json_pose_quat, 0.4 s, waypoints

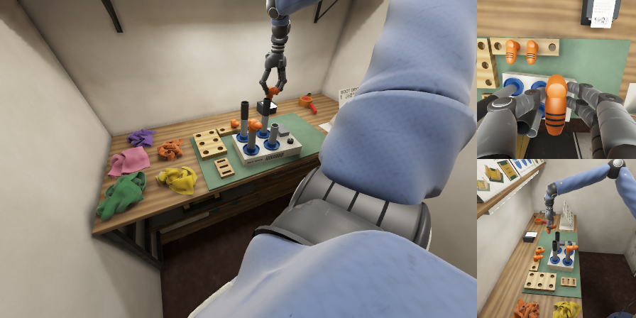R 591 -822 291, 2 -1 -100, -41 -91 0, 29, tips 0 -27 176, 15 26 178, -15 24 177. Base. Head -46 44. Camera 111 -69 629, 50 -51 -70, -72 -69 0
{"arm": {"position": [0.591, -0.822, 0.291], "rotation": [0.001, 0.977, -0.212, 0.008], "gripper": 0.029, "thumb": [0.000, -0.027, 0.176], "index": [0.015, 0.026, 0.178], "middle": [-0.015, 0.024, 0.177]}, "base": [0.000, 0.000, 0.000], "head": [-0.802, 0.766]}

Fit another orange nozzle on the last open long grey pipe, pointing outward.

{"arm": {"position": [0.475, -0.746, 0.331], "rotation": [0.003, 0.974, -0.228, 0.003], "gripper": 0.014, "thumb": [0.000, -0.008, 0.170], "index": [0.015, 0.010, 0.173], "middle": [-0.015, 0.011, 0.173]}}
